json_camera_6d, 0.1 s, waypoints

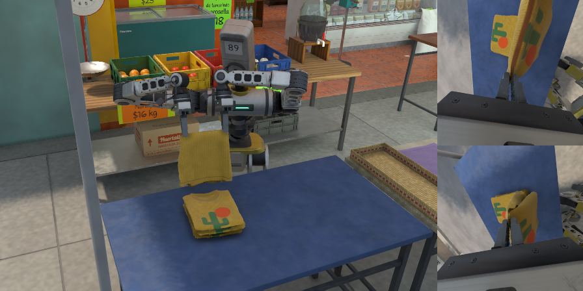R -131 -46 1688, 10 99 5, -24 -3 97, 6. L 26 -63 1724, 5 100 4, -24 -3 97, 6. Base. Camera 1091, 2 -88 -48
{"right": {"position": [-0.131, -0.046, 1.688], "rotation": [-0.966, 0.108, -0.235, -0.239, -0.029, 0.970], "gripper": 0.006}, "left": {"position": [0.026, -0.063, 1.724], "rotation": [-0.970, 0.057, -0.235, -0.236, -0.028, 0.971], "gripper": 0.006}, "base": [0.000, 0.000, 0.000]}

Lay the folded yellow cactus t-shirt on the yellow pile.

{"right": {"position": [-0.138, -0.045, 1.701], "rotation": [-0.968, 0.102, -0.229, -0.241, -0.130, 0.962], "gripper": 0.006}, "left": {"position": [0.022, -0.062, 1.738], "rotation": [-0.971, 0.052, -0.232, -0.237, -0.130, 0.963], "gripper": 0.006}, "base": [-0.001, 0.000, 0.001]}
